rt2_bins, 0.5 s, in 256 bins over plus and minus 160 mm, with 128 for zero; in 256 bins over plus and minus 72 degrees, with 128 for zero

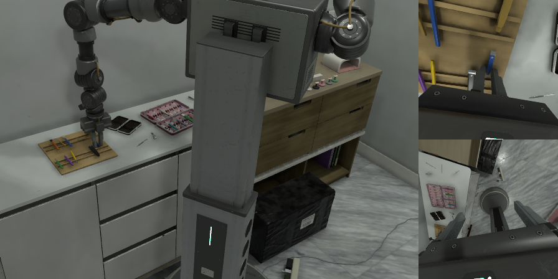R 456 14 1273, 0 0 -100, 0 -100 0, 110. L 63 603 792, 0 0 -100, 84 -54 0, 15. Base. Camera -1187 -377 1828, 78 31 -54, 41 -91 6

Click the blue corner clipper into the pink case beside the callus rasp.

0 128 128 128 128 128 128 0 128 128 136 128 128 128 255 128 128 128
